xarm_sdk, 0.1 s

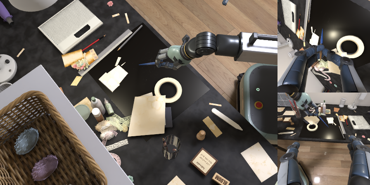R 596 -116 267, 56 59 -58, 76 -65 7, 126, tips 0 -75 146, 12 74 147, -12 74 147. L 759 157 162, 56 -10 -82, -78 26 -57, 0, tips 0 5 144, 12 -7 145, -12 -6 146. Camera 727 697 1206, 10 -37 -93, -99 -10 -6
right.set_servo_cartesian([596.1, -115.8, 267.0, 173.0, -54.2, 55.2])
right.set_gripper_position(850)
right.move_thumb(0.0, -74.9, 145.6)
right.move_index(11.5, 73.6, 146.7)
right.move_middle(-11.5, 73.6, 146.7)
left.set_servo_cartesian([759.2, 157.0, 162.4, -145.4, 3.9, -105.5])
left.set_gripper_position(0)
left.move_thumb(0.0, 4.7, 143.7)
left.move_index(11.5, -6.5, 145.4)
left.move_middle(-11.5, -5.6, 145.6)

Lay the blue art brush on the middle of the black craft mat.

right.set_servo_cartesian([596.1, -115.6, 267.1, 173.0, -54.2, 55.2])
left.set_servo_cartesian([767.9, 129.4, 129.2, -151.1, 12.0, -114.8])
left.move_thumb(0.0, 2.8, 143.4)
left.move_index(11.5, -5.7, 145.5)
left.move_middle(-11.5, -5.3, 145.2)
